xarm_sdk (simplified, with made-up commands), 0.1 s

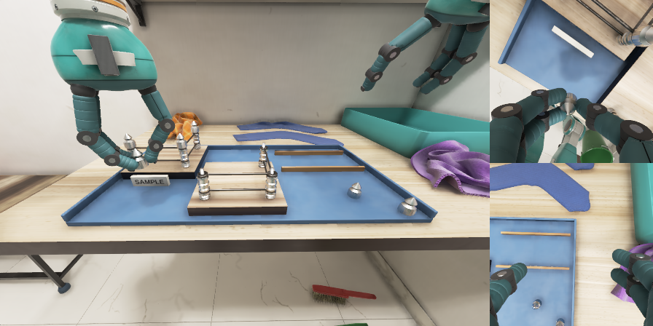R 520 -287 195, 46 3 -89, 8 -100 1, 93, tips 0 -58 146, 12 52 147, -12 52 147. L 409 147 103, 0 0 -100, 51 -86 0, 8, tips 0 13 145, 12 -13 146, -12 -12 146. Base. Head -1 28. Camera 193 -1 202, 89 -1 -46, -1 -100 0
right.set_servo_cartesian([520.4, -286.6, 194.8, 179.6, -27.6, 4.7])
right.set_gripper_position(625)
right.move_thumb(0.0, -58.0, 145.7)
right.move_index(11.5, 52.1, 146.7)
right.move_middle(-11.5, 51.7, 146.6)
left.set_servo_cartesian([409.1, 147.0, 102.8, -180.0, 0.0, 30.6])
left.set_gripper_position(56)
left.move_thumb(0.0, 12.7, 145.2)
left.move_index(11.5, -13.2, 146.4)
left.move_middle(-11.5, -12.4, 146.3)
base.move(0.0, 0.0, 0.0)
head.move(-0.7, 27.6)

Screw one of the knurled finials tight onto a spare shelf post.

right.set_servo_cartesian([520.4, -286.7, 194.8, 179.6, -27.6, 4.7])
right.set_gripper_position(517)
right.move_thumb(0.0, -50.9, 145.7)
right.move_index(11.5, 40.1, 146.7)
right.move_middle(-11.5, 39.6, 146.5)
left.set_servo_cartesian([409.0, 135.4, 115.5, -180.0, 0.0, 56.3])
left.set_gripper_position(0)
left.move_thumb(0.0, 0.7, 140.1)
left.move_index(11.5, -2.3, 142.5)
left.move_middle(-11.5, -4.1, 143.1)
base.move(-0.1, 0.0, 0.0)
head.move(-0.7, 27.4)
